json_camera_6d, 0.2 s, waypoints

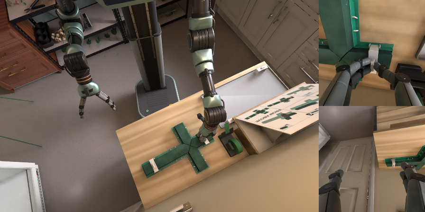R -283 24 763, 17 84 52, 96 -26 11, 126, tips 0 -75 146, 12 74 147, -12 74 147. L 236 163 859, 6 54 84, 89 -40 20, 4, tips 0 11 145, 12 -10 147, -12 -8 146. Base. Camera 943, -7 -36 -93
{"right": {"position": [-0.283, 0.024, 0.763], "rotation": [-0.231, -0.477, 0.848, 0.958, -0.264, 0.113], "gripper": 0.126, "thumb": [0.000, -0.075, 0.146], "index": [0.012, 0.074, 0.147], "middle": [-0.012, 0.074, 0.147]}, "left": {"position": [0.236, 0.163, 0.859], "rotation": [-0.446, -0.738, 0.506, 0.893, -0.402, 0.200], "gripper": 0.004, "thumb": [0.000, 0.011, 0.145], "index": [0.012, -0.010, 0.147], "middle": [-0.012, -0.008, 0.146]}, "base": [0.000, 0.000, 0.000]}

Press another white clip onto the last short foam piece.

{"right": {"position": [-0.281, 0.028, 0.761], "rotation": [-0.228, -0.490, 0.841, 0.960, -0.256, 0.112], "gripper": 0.126, "thumb": [0.000, -0.075, 0.146], "index": [0.012, 0.074, 0.147], "middle": [-0.012, 0.074, 0.147]}, "left": {"position": [0.236, 0.164, 0.860], "rotation": [-0.447, -0.744, 0.497, 0.893, -0.403, 0.200], "gripper": 0.000, "thumb": [0.000, -0.018, 0.126], "index": [0.012, 0.015, 0.133], "middle": [-0.012, 0.014, 0.134]}, "base": [0.000, 0.000, 0.001]}
